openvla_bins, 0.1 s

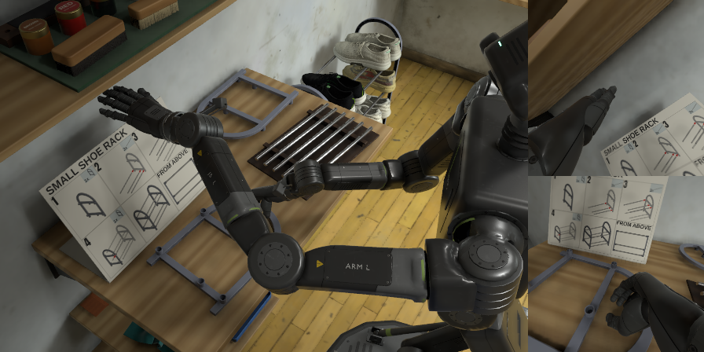R -36 129 1439, -31 88 37, -78 -46 43, 21, tips 15 29 124, 21 64 125, 4 65 125, -12 66 122, -28 68 109. L -275 -106 1175, -46 33 82, 68 73 8, 30, tips 55 -104 75, 27 -144 96, 5 -154 102, -18 -145 98, -39 -120 89. Base. Camera 1170, 0 -69 -73

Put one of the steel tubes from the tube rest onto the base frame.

131 125 132 128 128 128 56 128 128 128 128 128 128 128 128 128 128 128 128 128 128 128 128 128 128 128 128 128 80 128 128 128 128 128 128 128 128 128 128 128 128 128 128 128 128 128 128
